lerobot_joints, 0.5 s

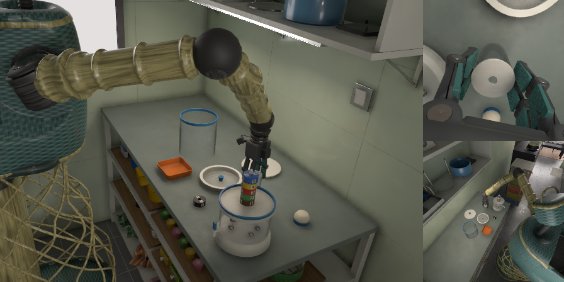R joints 114 36 35 99 -73 -49 -67, 761 -263 119, 0 0 -100, 92 40 0, 54. Torso joints 779. Base. Camera 162 -1319 884, 33 82 -47, 94 -33 7
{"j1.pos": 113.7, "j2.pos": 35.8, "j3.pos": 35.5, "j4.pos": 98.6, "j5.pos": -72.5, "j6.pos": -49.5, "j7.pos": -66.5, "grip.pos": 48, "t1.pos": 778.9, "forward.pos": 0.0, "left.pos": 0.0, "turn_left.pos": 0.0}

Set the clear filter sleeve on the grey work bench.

{"j1.pos": 112.3, "j2.pos": 35.2, "j3.pos": 35.0, "j4.pos": 97.9, "j5.pos": -73.0, "j6.pos": -48.0, "j7.pos": -66.7, "grip.pos": 40, "t1.pos": 778.9, "forward.pos": 0.0, "left.pos": 0.0, "turn_left.pos": 0.0}
